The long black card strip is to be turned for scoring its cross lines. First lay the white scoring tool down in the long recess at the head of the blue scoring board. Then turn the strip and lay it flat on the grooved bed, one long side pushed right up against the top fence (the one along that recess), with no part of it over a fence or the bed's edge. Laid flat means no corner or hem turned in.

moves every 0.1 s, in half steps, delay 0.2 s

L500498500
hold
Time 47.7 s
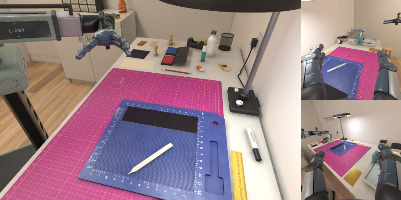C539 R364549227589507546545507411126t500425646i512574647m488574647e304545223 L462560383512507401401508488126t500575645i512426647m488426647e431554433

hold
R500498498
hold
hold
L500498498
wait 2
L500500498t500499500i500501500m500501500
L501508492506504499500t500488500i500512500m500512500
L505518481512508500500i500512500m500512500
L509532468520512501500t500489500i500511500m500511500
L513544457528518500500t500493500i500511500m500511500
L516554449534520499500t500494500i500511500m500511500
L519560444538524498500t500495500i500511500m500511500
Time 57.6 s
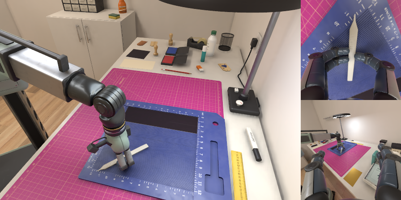C539 R364549227589507546545507411126t500425646i512574647m488574647e304545223 L473630335500600500447500585010t500516630i512489631m488489631e450565345

L512464500498496498500
L526460498495492495500
L544460497493484491500
L560466497490478487500
L580478495485470484500
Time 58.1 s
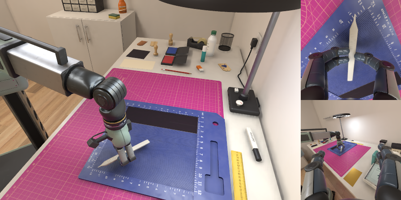C539 R364549227589507546545507411126t500425646i512574647m488574647e304545223 L475624335502600499445502584010t500516630i512489631m488489631e451561346

L596486495483464480500
L606492493480460477500
L610494493480458475500
L612496492480458475500
L614498492480456475500
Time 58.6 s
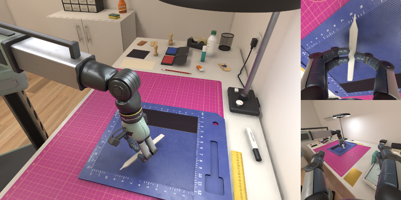C539 R364549227589507546545507411126t500425646i512574647m488574647e304545223 L489621333512599492432514572010t500516630i512489631m488489631e459558348

L614498492480456475500
L612498492480456475500
L612498492480458475500
L608500491482460475500
L594504493484464478500
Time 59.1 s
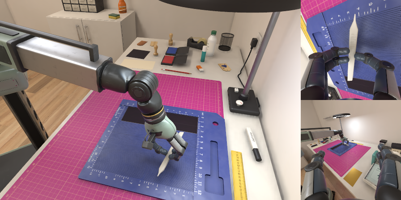C539 R364549227589507546545507411126t500425646i512574647m488574647e304545223 L514621331532593485418536544010t500516630i512489631m488489631e469560349

L578510494487470482500
L560516495490480487500
L546522497493486491500
L534526497
L524530498
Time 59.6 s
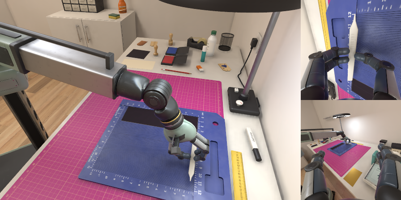C539 R364549227589507546545507411126t500425646i512574647m488574647e304545223 L529622330546588485416548523010t500516630i512489631m488489631e478565348

L514524500
hold
hold
hold
hold
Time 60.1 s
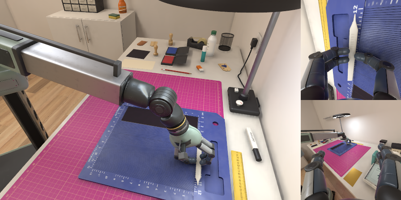C539 R364549227589507546545507411126t500425646i512574647m488574647e304545223 L535627330548586485416551520010t500516630i512489631m488489631e482570347

Lt500494496i500504498m500504498
L500496500t500498499i500501500m500501500
L500494500t500501500i500499500m500499500
L498490500t500504500i500497500m500497500
L498476500496494501500t500506500i500494500m500494500
L496464503492488499500t500515501i500483500m500483500
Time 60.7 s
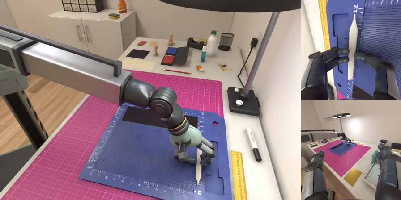C539 R364549227589507546545507411126t500425646i512574647m488574647e304545223 L535627330548586485416551520010t500516630i512489631m488489631e482570347

L495460505484478501500t500517505i500473511m500473511
L491464509476470500500t500518512i500475514m500475514
L492472513472464500500t500514512
L492478515469462499500i500493505m500493505
L492484515467460499500t500503503
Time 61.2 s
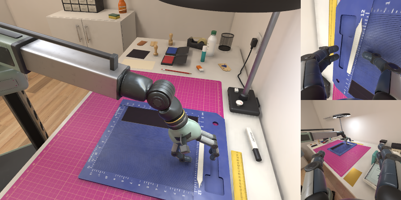C539 R364549227589507546545507411126t500425646i512574647m488574647e304545223 L534622331550585483415552506060t500538639i512461643m488461643e480566349

L492486513467460499500
L492490513468458501500
L492492513468458501500t500501500
L492494513466458501500t500501500
L492496511465460499500
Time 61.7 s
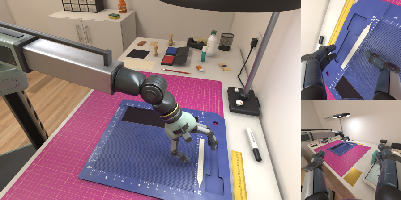C539 R364549227589507546545507411126t500425646i512574647m488574647e304545223 L533619333555581479417549472069t500543644i512457646m488457646e476565353

L492498511467460499500
L492498511467460499500
L494500511468458501500
L494500511468458501500
L493500509468458501500
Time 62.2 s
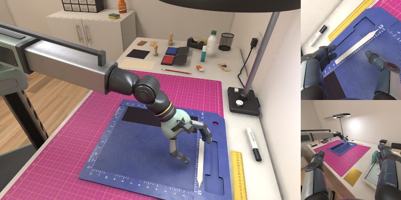C539 R364549227589507546545507411126t500425646i512574647m488574647e304545223 L531618335561576478429540442070t500544644i512457646m488457646e471567356

L493502509467458499500
L493502509467458499500
L493504509467460499500
L493504507468460501500
L493502507470462501500
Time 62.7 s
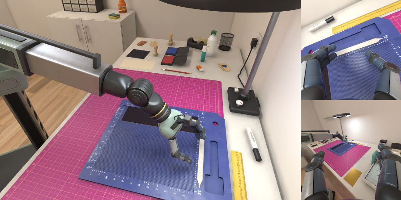C539 R364549227589507546545507411126t500425646i512574647m488574647e304545223 L531619337567572480449524417070t500544644i512457646m488457646e467570357

L495502507474468500500
L495500505482476499500
L496500503488486500500
hold
hold
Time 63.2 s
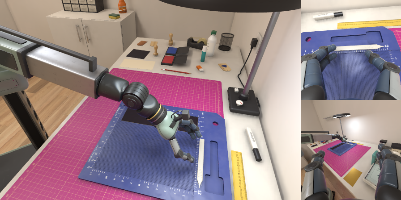C539 R364549227589507546545507411126t500425646i512574647m488574647e304545223 L530620339571569482468508405070t500544644i512457646m488457646e463572357

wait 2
Lt500502500i500499500m500499500
Lt500509503i500491502m500491502
Lt500518504i500480503m500480503
Lt500526501i500478501m500478501
Lt500523498i500479499m500479499
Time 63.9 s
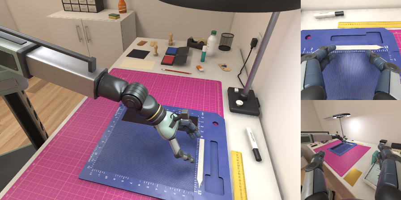C539 R364549227589507546545507411126t500425646i512574647m488574647e304545223 L529620339571568482470506405072t500545644i512456646m488456646e463572357

Lt500513498i500487498m500487498
Lt500505499
hold
hold
L508508489500500498500
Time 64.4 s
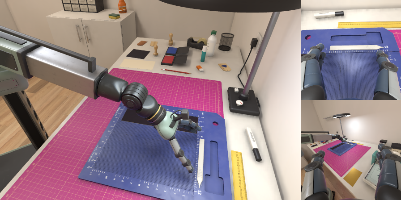C539 R364549227589507546545507411126t500425646i512574647m488574647e304545223 L529620339571568482470506405126t500575646i512427647m488427647e463572357

L517518477500502498500
L518530473
L517532479
L516524485
L521514491
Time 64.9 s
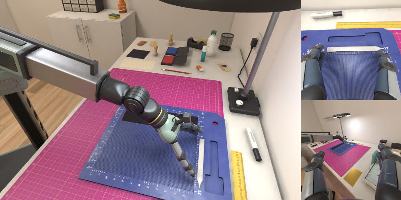C539 R364549227589507546545507411126t500425646i512574647m488574647e304545223 L531622337571568482470506405126t500575646i512427647m488427647e465575355

L527504490500498500500
L531500489
L531498491
L531500491
L529500493
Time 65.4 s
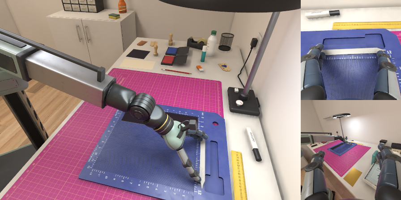C539 R364549227589507546545507411126t500425646i512574647m488574647e304545223 L536625334571568482470506405126t500575646i512427647m488426647e469578353

L529500493
L527500494
L527500494
L525504494
L521506495
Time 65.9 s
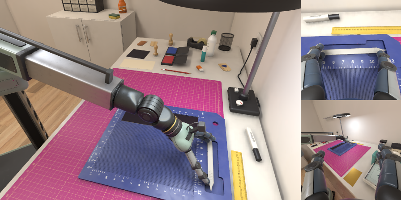C539 R364549227589507546545507411126t500425646i512574647m488574647e304545223 L541625332571568482470506405126t500575646i512427647m488426646e475578351

L515504496
hold
hold
hold
hold
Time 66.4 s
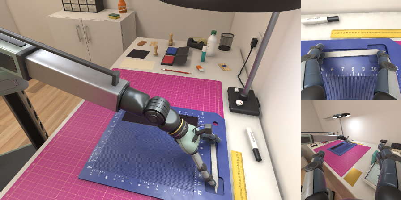C539 R364549227589507546545507411126t500425646i512574647m488574647e304545223 L545626332571568482470506405126t500575646i512427647m488426646e479579350

L496482503
L493466507500504500500
L483460523500514500500
L472466539500528500500
L460474555502538500500
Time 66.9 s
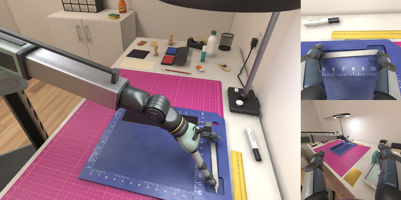C539 R364549227589507546545507411126t500425646i512574647m488574647e304545223 L545625332571568482470506405126t500575646i512427647m488426646e478578351

L453476564502546500500
L448476569502552500500
L447476571500554500500
L447478573500554500500
L447482573500554500500
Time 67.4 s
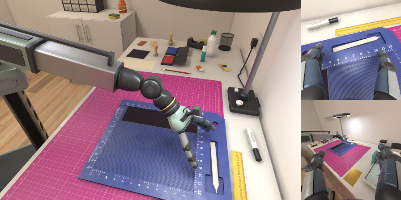C539 R364549227589507546545507411126t500425646i512574647m488574647e304545223 L537620342564569465446507416126t500575646i512427646m488426646e474573366

L447486573500556500500
L447490571500556500500
L447494571500556502500
L447500571502554502500
L447504573502554502500
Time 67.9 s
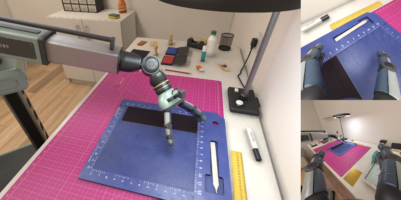C539 R364549227589507546545507411126t500425646i512574647m488574647e304545223 L526617356547569445420507440126t500575646i512427646m488426646e473570388

L447508573502554502500
L447510573500554502500
L449512573500554502500
L448514571500552502500
L452514566502550502500
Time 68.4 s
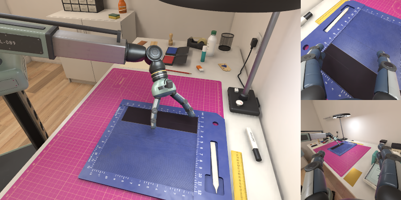C539 R364549227589507546545507411126t500425646i512574647m488574647e304545223 L517618368527570434405507468126t500575646i512427646m488426646e476570406

L458512555502544502500
L466508544502534502500
L478504528500522502500
hold
hold
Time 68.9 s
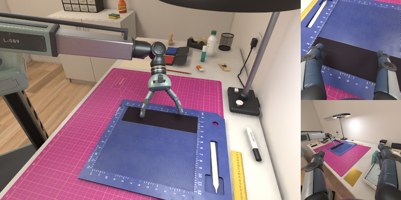C539 R364549227589507546545507411126t500425646i512574647m488574647e304545223 L507621380504571429400507501126t500575646i512427646m488426646e480573419

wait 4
L500498498
L499498496
hold
hold
hold
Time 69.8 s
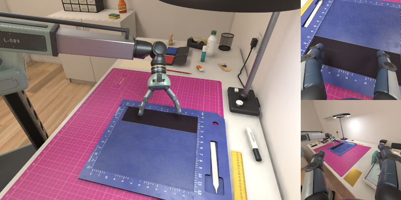C539 R364549227589507546545507411126t500425646i512574647m488574647e304545223 L506621382501571429400506504126t500575646i512427646m488426646e481573420

hold
L500514498
L500528498
L500536498
L495532497
L483520484500494500500
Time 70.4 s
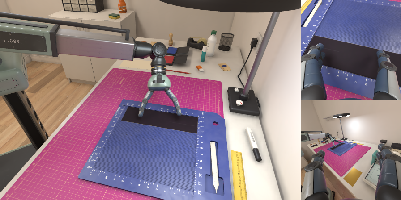C539 R364549227589507546545507411126t500425646i512574647m488574647e304545223 L506623381501571429400506504126t500575646i512427646m488426646e481574420

L469510470500484500500
L461502456502472500500
L459502446502462498500
L464502441500456498500
L470502440500452498500t500499500
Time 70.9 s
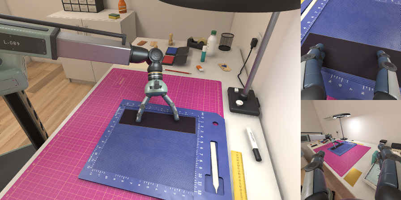C539 R364549227589507546545507411126t500425646i512574647m488574647e304545223 L503627378505571429400505498126t500576646i512427646m488426646e476578417

L478502441500450498500
L485502442500448498500
L491502445500448498500
L495502446502448498500
L500502447502448498500t500498500
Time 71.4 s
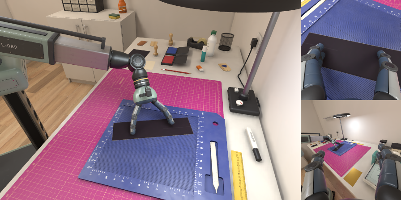C539 R364549227589507546545507411126t500425646i512574647m488574647e304545223 L498627367526571434405505468126t500576645i512427646m488426646e459577405

L506502448502448498500t500498501
R500500500 L513502451500448498500m500500501
L517502455500448498500
L524502458502448498500t500497501
L528502459502448498500
